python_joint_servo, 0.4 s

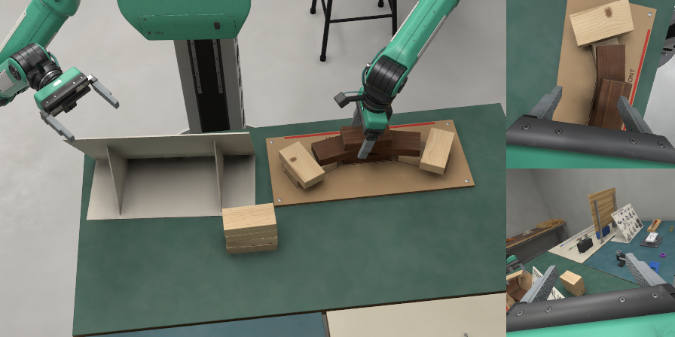R joints 18 42 -6 139 -116 52 4, 507 -163 370, 66 73 -15, 74 -67 -4, 110. L joints 100 95 -116 128 -90 70 -52, 370 417 135, 2 -23 -97, -99 -12 0, 90. Torso joints 671. Base. Camera 1536 265 1516, -61 -6 -79, -3 100 -5
right.servo_j([0.306, 0.732, -0.106, 2.434, -2.033, 0.907, 0.077])
right.gripper.move(0.110)
left.servo_j([1.754, 1.662, -2.032, 2.235, -1.571, 1.217, -0.910])
left.gripper.move(0.090)
torso.move(0.671)
base.move(0.000, 0.000, 0.000)

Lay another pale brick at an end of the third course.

right.servo_j([0.305, 0.733, -0.105, 2.436, -2.033, 0.907, 0.077])
left.servo_j([1.730, 1.452, -1.997, 2.132, -1.377, 1.052, -0.885])
